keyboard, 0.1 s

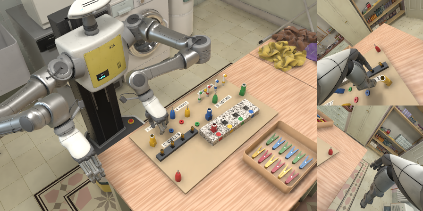R -278 827 515, 0 100 0, 64 0 -76, 104, tips 9 -10 133, 25 112 135, 7 113 135, -11 113 131. L -64 953 751, 1 100 0, -70 0 71, 19, tips 14 -26 134, 16 -76 136, 7 -47 80, -11 -43 71. Base. Camera 1076, -4 73 68, 100 6 0

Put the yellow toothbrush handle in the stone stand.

L> a5 f5 s1
